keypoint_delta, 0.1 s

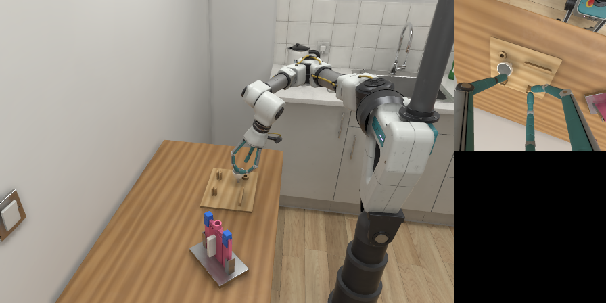R 50 750 1094, -31 94 16, -39 3 -92, 42, tips 0 -65 200, 7 4 200, -7 4 200. Base. Camera 894, 0 52 85, 100 0 0

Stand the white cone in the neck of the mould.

R508534555493497501488494514t500500500i500500500m500500500 B500500500
